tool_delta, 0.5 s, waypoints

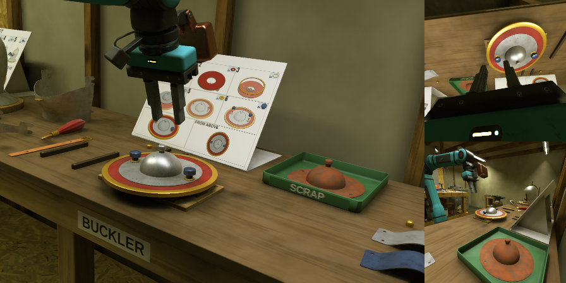R -66 154 683, 13 95 27, -90 0 43, 35. Camera 342, 2 28 96, 100 -7 0

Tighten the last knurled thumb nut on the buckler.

done
